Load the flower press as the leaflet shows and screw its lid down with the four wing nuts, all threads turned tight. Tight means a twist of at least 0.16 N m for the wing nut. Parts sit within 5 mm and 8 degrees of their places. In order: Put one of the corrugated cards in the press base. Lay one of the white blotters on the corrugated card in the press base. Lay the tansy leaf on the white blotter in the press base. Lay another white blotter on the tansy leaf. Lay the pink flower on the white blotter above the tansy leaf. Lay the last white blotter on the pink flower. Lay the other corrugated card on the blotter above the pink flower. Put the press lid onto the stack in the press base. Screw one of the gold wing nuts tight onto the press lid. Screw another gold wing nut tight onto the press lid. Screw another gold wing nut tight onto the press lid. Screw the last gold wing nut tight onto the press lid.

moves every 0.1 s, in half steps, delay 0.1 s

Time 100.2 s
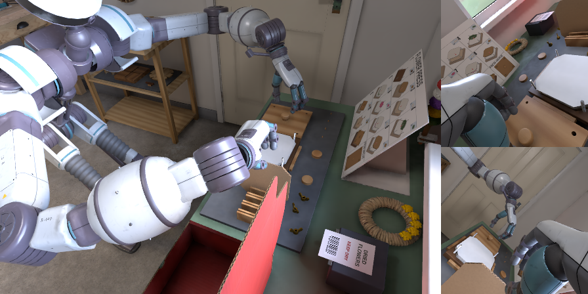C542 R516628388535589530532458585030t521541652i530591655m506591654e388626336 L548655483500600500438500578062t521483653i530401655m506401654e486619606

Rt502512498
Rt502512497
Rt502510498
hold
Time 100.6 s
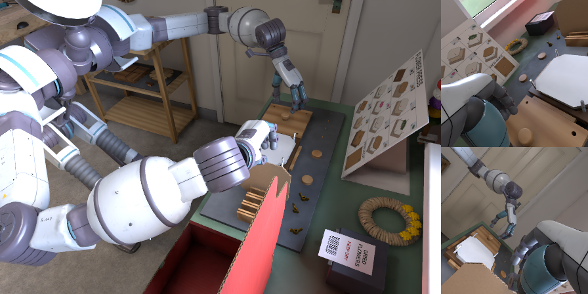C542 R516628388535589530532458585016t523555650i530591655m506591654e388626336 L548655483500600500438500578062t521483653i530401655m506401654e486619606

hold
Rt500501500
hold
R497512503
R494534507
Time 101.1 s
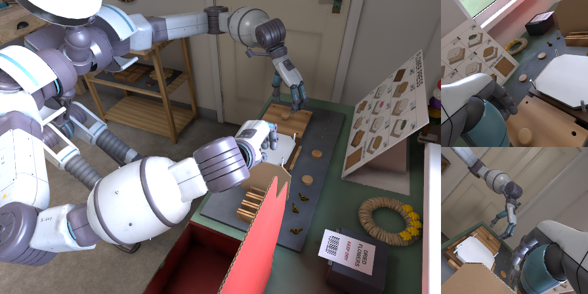C542 R516628388535589530532458585012t524559649i530591655m506591654e388626336 L548655483500600500438500578062t521483653i530401655m506401654e486619606

R492550507497500499500
R495552504
R496548501
R498542501e489516500
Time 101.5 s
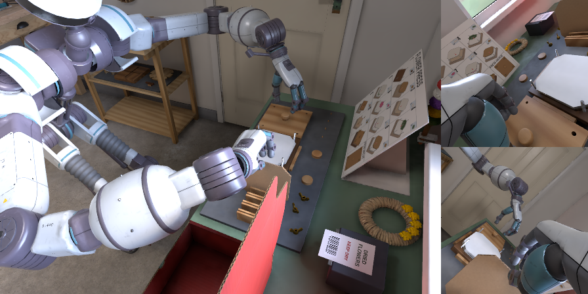C542 R515638389536589529532459585011t524559649i530591655m506591654e386630335 L548655483500600500438500578062t521483653i530401655m506401654e486619606

R500530500
R500514500
R501504502
hold
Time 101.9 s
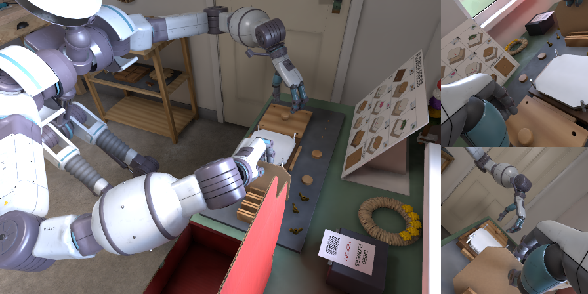C542 R515643389536589529532459585011t524559649i530591655m506591654e384633336 L548655483500600500438500578062t521483653i530401655m506401654e486619606

hold
Rt503513493i500495501m500495501
hold
Ri500494501m500494501
Rt501507496i500492499m500493499
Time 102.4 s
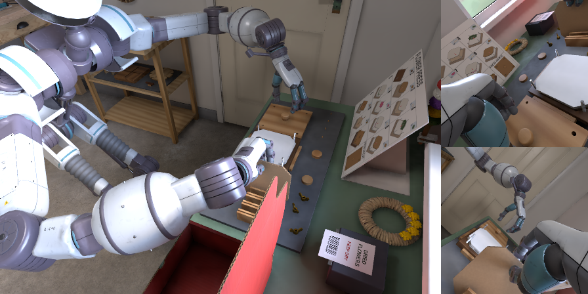C542 R515643390536589529532459585000t526568645i530588655m506588655e384633336 L548655483500600500438500578062t521483653i530401655m506401654e486619606

Rt501510494i500491498m500493499
Rt502513492m500492498
Rt502515491m500491498
Rt502514491m500491497
Rt501513493m500490497
Rt501512493
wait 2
R500482500
R500462500
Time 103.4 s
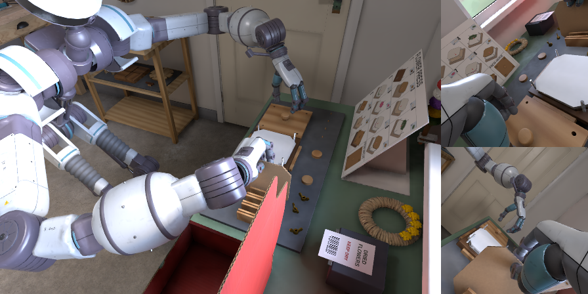C542 R515643390536589529532459586000t526570644i530586655m505585655e384633336 L548655483500600500438500578062t521483653i530401655m506401654e486619606

R500440500
R499428503e511464496
R499414513493496498500e521450498
R499408526485488495500t500503498m501499499e531442503
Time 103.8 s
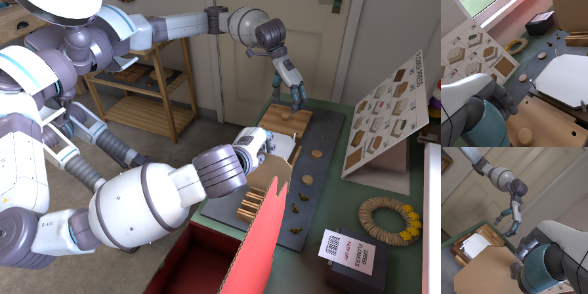C542 R515633390536589529532459586000t526570644i530587655m505583655e386629335 L548655483500600500438500578062t521483653i530401655m506401654e486619606

R498430550473476491500m501499499e546448512
R498466567463468488500t500504498m502499499e552456519
R498490578456464487500t499506498m501497499e554458522
R497498576456462487500t499508497m501496499e552458523
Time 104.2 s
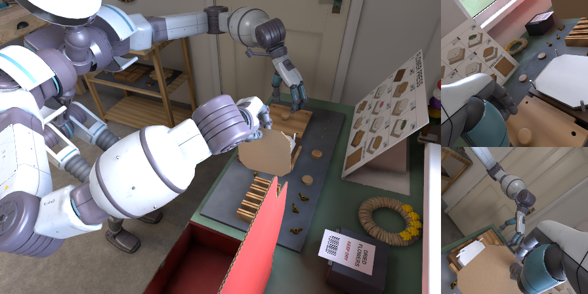C542 R515619398537591519517473595000t527569644i530586655m506584655e394618337 L548654483500600500438500578062t521483653i530401655m506401654e486619606

R495498577456462487500t498508497m500495499
R495500577456462487500
R495502577456462485500
R494508573456462487500
